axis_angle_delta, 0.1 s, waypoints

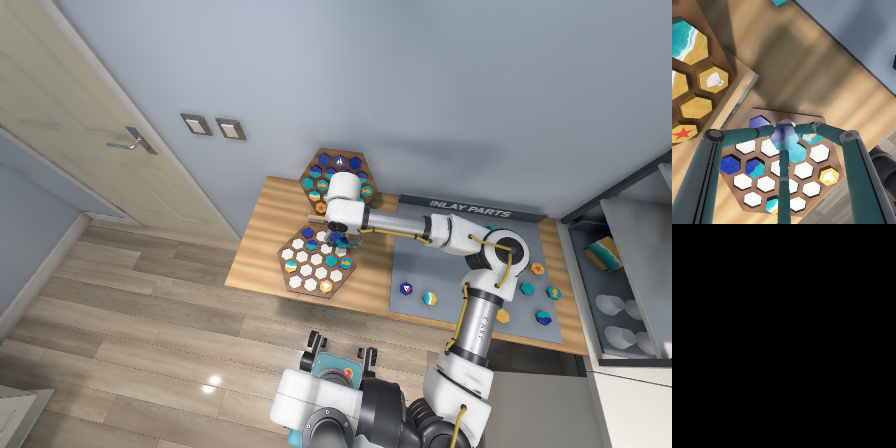R 485 87 80, 0 -1 -100, -98 -22 1, 35, tips 0 -22 199, 21 12 199, -22 13 199. Base. Camera 130 12 880, 46 13 -88, 26 -97 0

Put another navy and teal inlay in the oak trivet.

position: -1.2 5.5 -0.8; rotation: 0.02 0.01 1.00 20.6; gripper: 2.0; thumb: 0.0 1.0 -0.3; index: -1.4 -0.8 -0.5; middle: 1.3 -0.8 -0.5
base: 0.0 -0.1 0.0
